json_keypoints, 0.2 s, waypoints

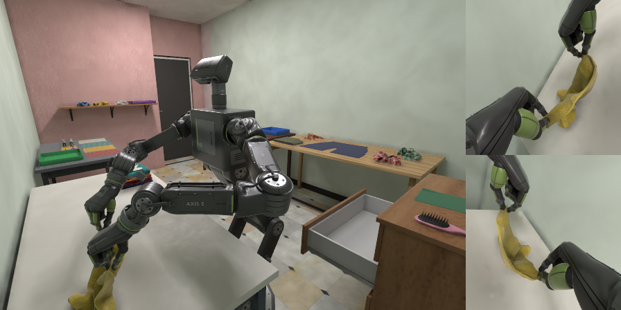R 530 69 946, 8 2 -100, 88 47 8, 0, tips 14 43 124, 16 57 126, 7 45 63, -10 43 56, -22 42 51. L 539 272 947, 7 -2 -100, -84 53 -7, 0, tips 15 -42 122, 16 -57 124, 6 -45 63, -10 -43 56, -22 -42 51. Base. Camera 566 848 1370, -56 -78 -27, -81 59 -2
{"right": {"points": [520.7, 66.8, 1065.9, 521.1, 64.6, 945.5, 538.6, 74.0, 947.0], "thumb": [13.5, 43.4, 124.2], "index": [16.4, 57.3, 125.7], "middle": [6.5, 45.2, 62.9], "ring": [-10.1, 42.6, 55.6], "little": [-21.8, 41.8, 50.8]}, "left": {"points": [530.2, 274.7, 1066.2, 530.7, 277.6, 945.9, 547.6, 267.0, 947.3], "thumb": [15.4, -41.6, 122.4], "index": [16.5, -57.4, 124.2], "middle": [6.4, -44.6, 62.8], "ring": [-10.0, -42.8, 55.8], "little": [-21.9, -41.7, 51.1]}, "base": [0.0, 0.0, 0.000]}

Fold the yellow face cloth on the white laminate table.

{"right": {"points": [510.6, 53.3, 1092.8, 511.1, 49.9, 972.4, 529.1, 58.4, 973.9], "thumb": [19.8, 80.7, 101.7], "index": [23.9, 18.9, 102.9], "middle": [6.5, 45.1, 62.8], "ring": [-10.6, 42.1, 55.7], "little": [-21.4, 41.6, 51.1]}, "left": {"points": [516.7, 264.8, 1092.9, 516.6, 268.6, 972.6, 534.0, 258.8, 973.9], "thumb": [19.9, -73.0, 105.2], "index": [22.6, -25.0, 105.8], "middle": [6.4, -44.6, 63.2], "ring": [-10.1, -43.0, 55.5], "little": [-21.1, -41.4, 51.3]}, "base": [-0.1, -0.2, 0.000]}
